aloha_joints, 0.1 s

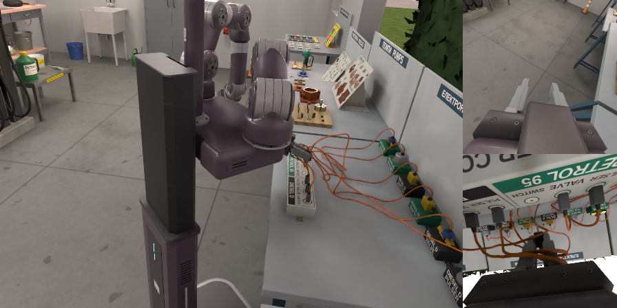R joints -55 61 40 68 102 -69 -11, 425 -22 979, 67 -63 -38, 68 73 0, 17. L joints 24 20 63 97 48 -55 1, 350 466 1047, 26 78 -57, 95 -31 1, 44. Torso joints 891. Base. Camera -487 -810 1605, 50 72 -48, 83 -55 6
[0.413, 0.358, 1.098, 1.687, 0.834, -0.964, 0.018, 0.46, -0.962, 1.068, 0.700, 1.186, 1.787, -1.211, -0.197, 0.18, 0.891, 0.000, 0.000, 0.000]

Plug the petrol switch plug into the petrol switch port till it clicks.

[0.414, 0.358, 1.099, 1.686, 0.834, -0.965, 0.019, 0.46, -0.970, 1.147, 0.687, 1.127, 1.787, -1.220, -0.185, 0.00, 0.891, 0.000, 0.000, 0.000]
